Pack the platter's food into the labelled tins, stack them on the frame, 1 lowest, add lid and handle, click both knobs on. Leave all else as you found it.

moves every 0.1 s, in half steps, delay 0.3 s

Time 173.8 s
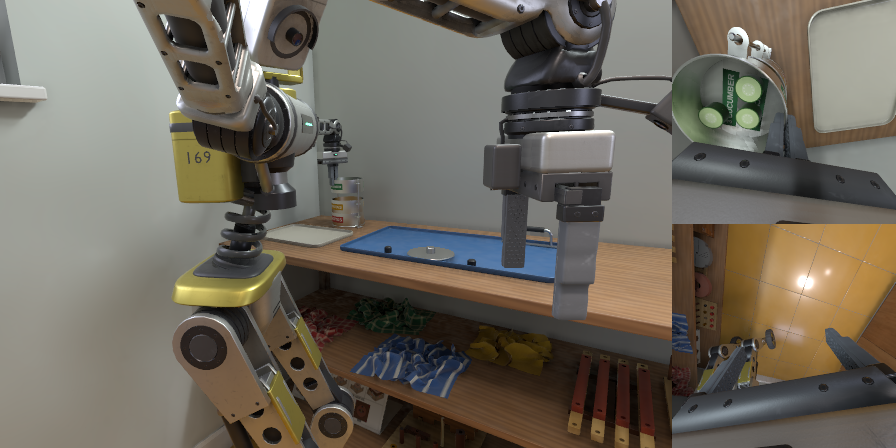C512 R541533331500600500490500401110e472460319 L495543634500600500414500449004e462487570

L500500500
hold
hold
L500500500500500500512
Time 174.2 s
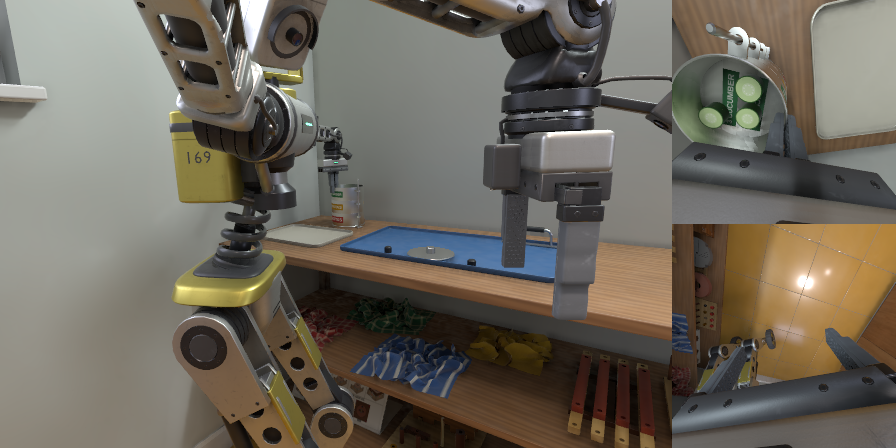C512 R541533331500600500490500401110e472460319 L495549634501600501414501450004e462488570

hold
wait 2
L500494500
L500470500e497496499
L504446494500500500503e493494499
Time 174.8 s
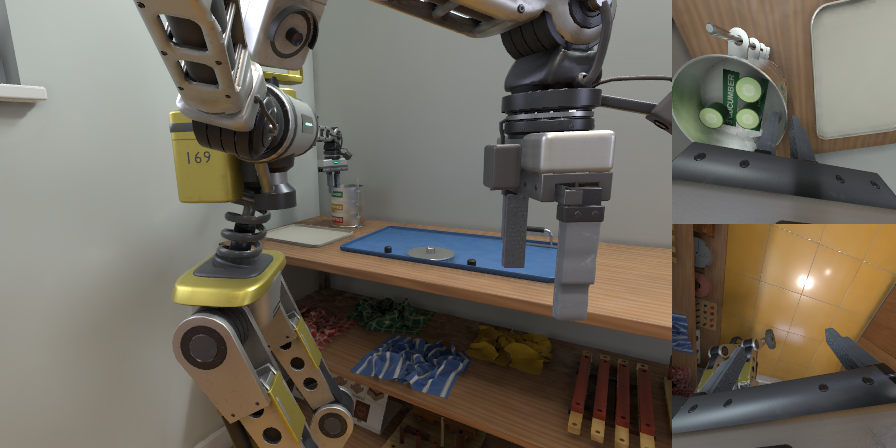C512 R541533331500600500490500401110e472460319 L496549634500600500414501450016e462488570

L518444469500498500500
L534458441497496499503
L546488423497496499500
L551516414497496499500
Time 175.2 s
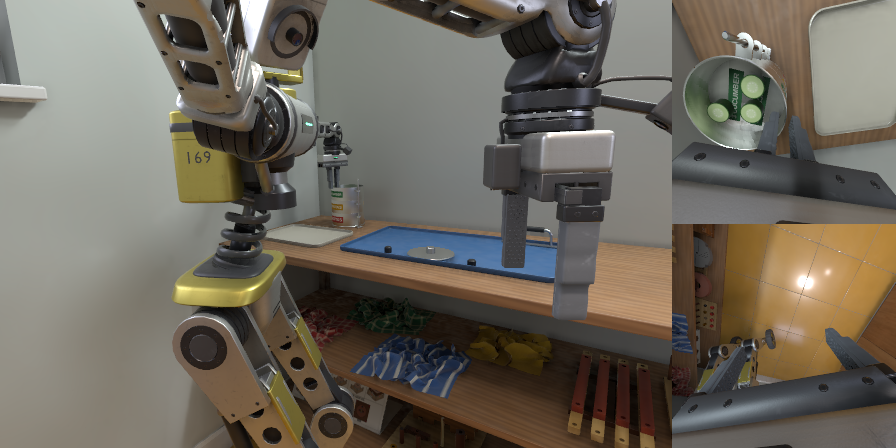C512 R541533331500600500490500401110e472460319 L496541633501600501414501449019e459487570

L552528410497496497500
L554530409497496497504e483506494
L554530409495496498500e496512500
L554528411495496498500
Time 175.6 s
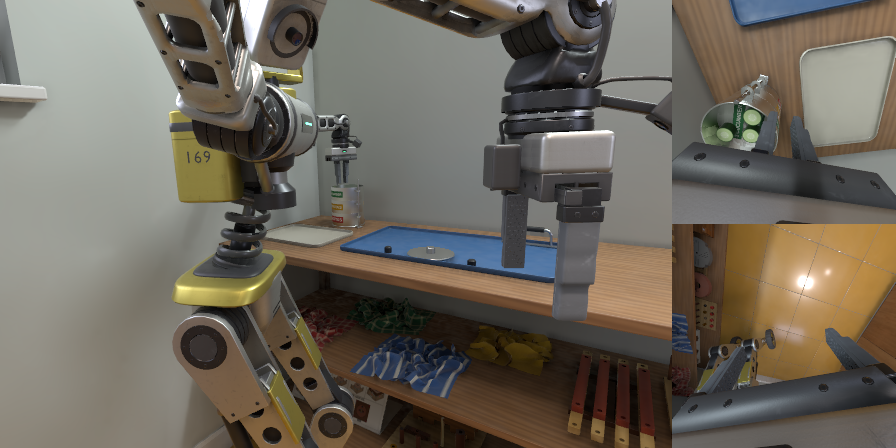C512 R541533331500600500490500401110e472460319 L507540616501600500415501447020e452485567

L554528411497496497500
L554528409497496497504
L554528409
L553528412495496498500e530508509
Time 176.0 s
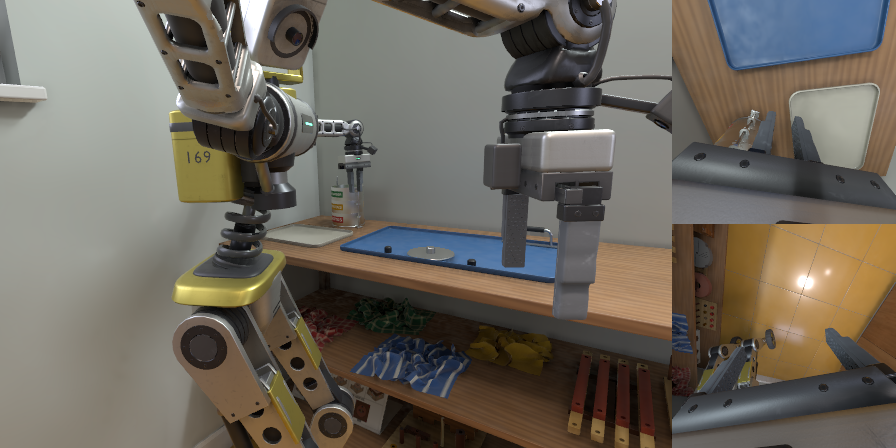C512 R541533331500600500490500401110e472460319 L519546596503600497417501444024e452486567

L553526412e537512511
L554524411497496497504e543508510
L554524409497496497500e554506510
L552524410497496499500e560510510
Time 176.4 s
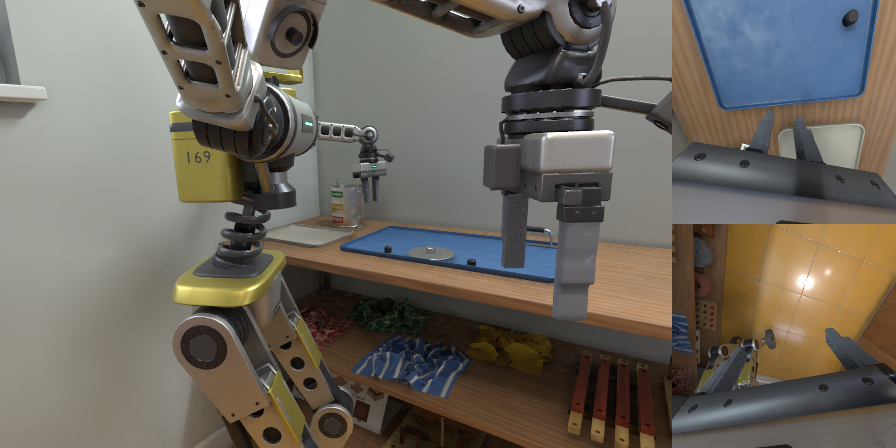C512 R541533331500600500490500401110e472460319 L530552576505600495419501442028e458488569

L554524411497496497500
L554524411497496497504
L553522412497496497500
L554522409497496497500
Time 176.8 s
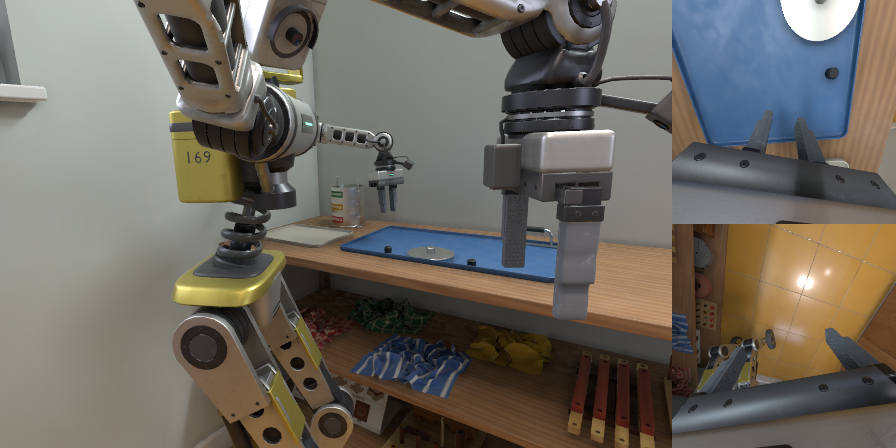C512 R541533331500600500490500401110e472460319 L542558555506600493420501440032e471489571

L554522409496496500500
L553522413497496499504
L545518425497496497500
L534514441
